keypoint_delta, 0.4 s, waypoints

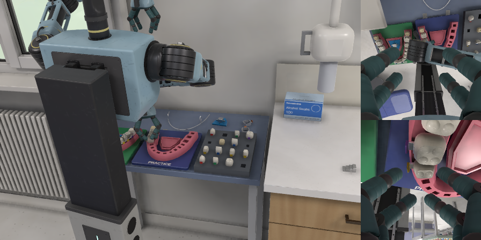R -195 839 1322, 6 91 -42, 99 -2 11, 41, tips 18 -29 131, 19 28 131, -19 12 128, -19 -13 128. L -171 433 1472, 0 100 0, 92 0 -40, 50, tips 19 33 131, 19 -33 131, -19 -33 131, -19 33 131. Base. Camera 913, -4 50 86, 100 8 0

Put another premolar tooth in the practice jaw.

R545474482519494472547494523t500491500i500511500m500525503r500476503 L500500500504500498496500502t500500500i500499500m500499500r500500500 B500500500
